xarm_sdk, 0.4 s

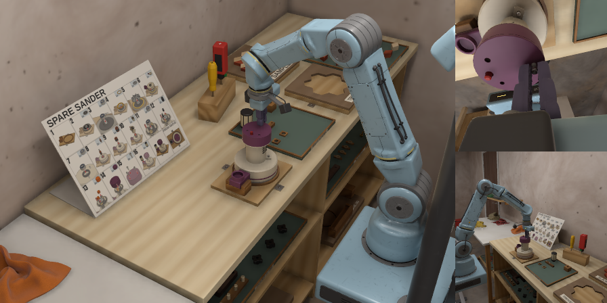R 511 -75 1004, -1 -7 -100, 0 -100 7, 8. Base. Camera -183 1172 1948, 44 -67 -60, -84 -54 -1
arm.set_servo_cartesian([510.6, -74.9, 1003.7, 175.7, 0.5, -0.1])
arm.set_gripper_position(90)
base.move(0.0, 0.0, 0.0)

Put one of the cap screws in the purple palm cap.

arm.set_servo_cartesian([510.5, -74.9, 999.1, 175.8, 0.6, -0.1])
arm.set_gripper_position(0)
base.move(0.0, 0.2, 0.0)
